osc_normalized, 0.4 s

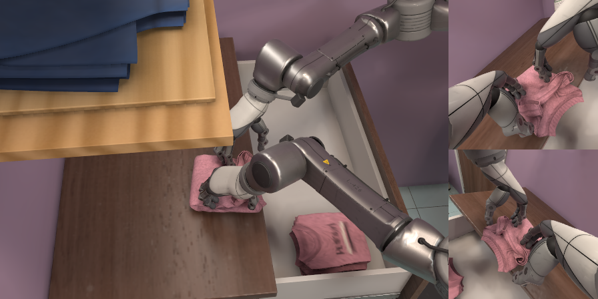R 800 -119 229, -15 9 -98, 87 48 -9, 64, tips 12 11 134, 25 91 136, 7 91 135, -11 92 132. L 825 -7 214, -13 -12 -99, -95 29 9, 64, tips 12 -11 134, 25 -91 135, 6 -91 135, -11 -91 131. Base. Camera 827 622 1150, 2 -63 -77, -100 -4 1

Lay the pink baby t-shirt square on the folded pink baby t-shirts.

[-0.080, -0.003, -0.005, 0.000, 0.000, 0.000, -0.23, 0.000, 0.000, 0.000, 0.000, 0.000, 0.000, 0.000, 0.000, 0.000, 0.000, 0.000, 0.000, 0.000, 0.000, 0.000, 0.000, 0.000, 0.000, -0.23, 0.000, 0.000, 0.000, 0.000, 0.000, 0.000, 0.000, 0.000, 0.000, 0.000, 0.000, 0.000, 0.000, 0.000, 0.000]
